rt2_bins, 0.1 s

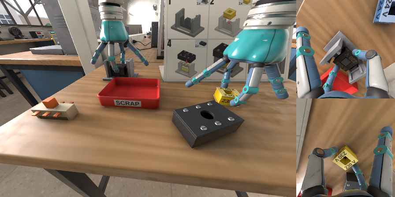R 323 -252 24, 0 0 -100, -88 47 1, 54, tips 0 -34 123, 94 0 111, 0 34 123, -94 0 110. L 534 6 44, 0 0 -100, 95 -30 0, 49, tips 0 31 123, 96 0 109, 0 -31 123, -96 0 109. Base. Head -12 34. Camera 165 -18 147, 81 -17 -57, -21 -98 0

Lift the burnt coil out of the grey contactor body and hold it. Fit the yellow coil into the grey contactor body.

0 128 128 127 128 128 128 163 128 129 128 128 128 128 128 127 128 128 128 128 128 128 127 128 128 128 174 128 126 128 128 128 128 128 129 128 128 128 128 128 128 128 128 128
